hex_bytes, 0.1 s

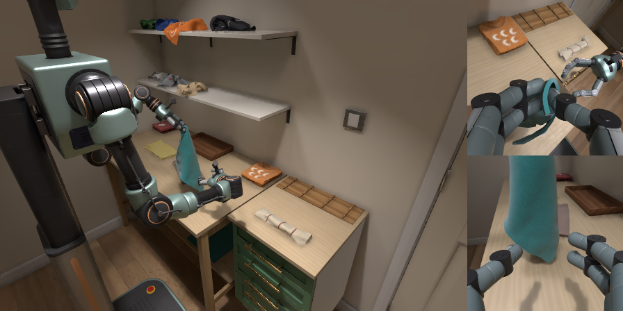R -134 632 976, -50 31 81, 84 -7 55, 49, tips 0 -34 145, 12 33 146, -12 32 147. L -242 455 1102, 72 68 -14, 4 -23 -97, 0, tips 0 7 143, 12 -8 145, -12 -7 145. Base. Camera 816, -1 48 88, 100 3 0

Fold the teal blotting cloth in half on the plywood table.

8008008008008008009C58008008008008008008008008008027FB7FD800800800FFF800800800800800800800800800800800800
